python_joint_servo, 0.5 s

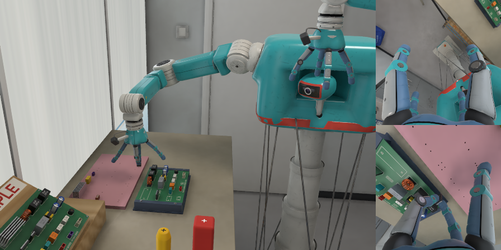R joints -31 68 20 102 -105 84 -17, 217 -608 941, -1 7 -100, -98 -21 0, 3, tips 0 -7 123, 89 0 115, 0 9 123, -88 0 114. L joints 118 22 -69 81 -63 98 -2, 349 -56 1304, 0 0 -100, 0 -100 0, 126, tips 0 73 123, 73 0 123, 0 -73 123, -73 0 123. Torso joints 571. Base. Camera 1305 -226 1512, -92 -17 -35, -19 98 2
right.servo_j([-0.542, 1.195, 0.346, 1.786, -1.824, 1.463, -0.298])
right.gripper.move(0.003)
right.move_thumb(0.000, -0.007, 0.123)
right.move_index(0.089, 0.000, 0.115)
right.move_middle(0.000, 0.009, 0.123)
right.move_ring(-0.088, 0.000, 0.114)
left.servo_j([2.056, 0.380, -1.200, 1.409, -1.101, 1.711, -0.041])
left.gripper.move(0.126)
left.move_thumb(0.000, 0.073, 0.123)
left.move_index(0.073, 0.000, 0.123)
left.move_middle(0.000, -0.073, 0.123)
left.move_ring(-0.073, 0.000, 0.123)
torso.move(0.571)
base.move(0.000, 0.000, 0.000)

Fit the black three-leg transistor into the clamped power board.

right.servo_j([-0.188, 1.292, -0.021, 1.869, -1.846, 1.518, -1.014])
right.gripper.move(0.000)
right.move_thumb(0.000, -0.004, 0.122)
right.move_index(0.092, 0.000, 0.112)
right.move_middle(0.000, 0.003, 0.120)
left.servo_j([2.055, 0.380, -1.200, 1.410, -1.101, 1.710, -0.041])
